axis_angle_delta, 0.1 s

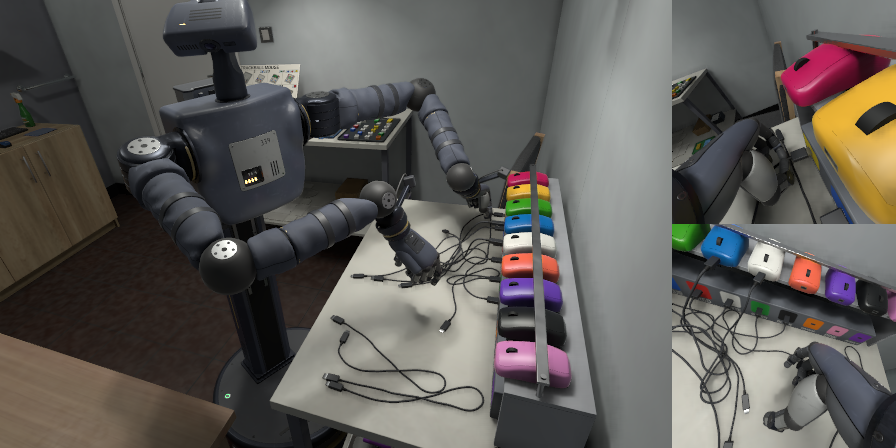R 463 163 92, -31 19 -93, 93 27 -25, 50, tips 15 2 124, 15 91 125, 6 43 74, -10 40 66, -21 39 59. L 391 572 34, 28 22 -93, 50 -86 -6, 0, tips 19 -39 106, 19 -52 108, 6 -45 62, -10 -43 56, -22 -42 51. Base. Camera 947 -410 672, -69 51 -51, 63 77 -8

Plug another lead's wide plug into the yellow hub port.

right position: 0.0 0.0 0.0; gripper: 5.0; thumb: 0.0 0.0 0.0; index: 0.0 0.0 0.0; middle: 0.0 0.0 0.0; ring: 0.0 0.0 0.1; little: 0.0 0.0 0.0
left position: 0.3 0.1 0.0; rotation: -0.12 -0.91 -0.40 0.1; thumb: 0.1 -1.1 -0.6; index: 0.3 1.1 -0.7; middle: 0.0 0.0 0.0; ring: 0.0 0.0 0.0; little: 0.0 0.0 0.0
